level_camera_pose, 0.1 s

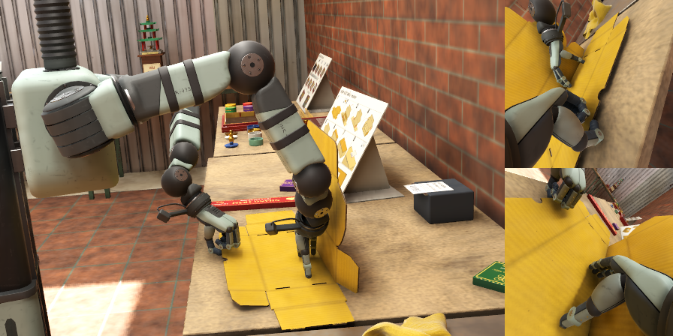R 73 524 1212, 0 100 5, -3 -5 100, 81, tips 13 -12 103, 18 89 104, 3 90 106, -11 90 102. L -97 533 1301, 10 99 -3, -91 11 39, 0, tips 15 -24 91, 17 -28 64, 5 -36 62, -9 -34 56. Base. Camera 537, -2 25 97, 100 7 0
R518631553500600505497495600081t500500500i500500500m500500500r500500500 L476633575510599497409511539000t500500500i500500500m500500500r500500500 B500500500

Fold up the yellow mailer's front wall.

R518635553499600504497496600073t498511502i500501500m498502501 L479630575510599497409510539000m499500500
